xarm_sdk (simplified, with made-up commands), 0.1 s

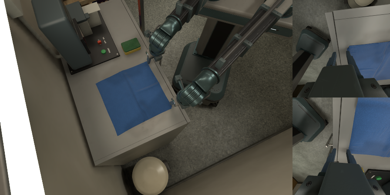R 486 -345 22, -17 -18 -97, 71 -70 1, 34. L 663 -161 22, -18 -19 -97, 70 -71 0, 32. Camera 969 -174 826, -32 -15 -94, -36 93 -2
right.set_servo_cartesian([485.6, -344.8, 21.6, 179.7, 14.7, 45.2])
right.set_gripper_position(362)
left.set_servo_cartesian([663.4, -161.5, 22.1, 179.8, 15.2, 44.6])
left.set_gripper_position(344)

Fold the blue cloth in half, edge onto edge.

right.set_servo_cartesian([490.5, -341.5, 35.4, 179.5, 24.7, 46.7])
left.set_servo_cartesian([664.2, -157.9, 35.8, 178.5, 25.0, 43.2])
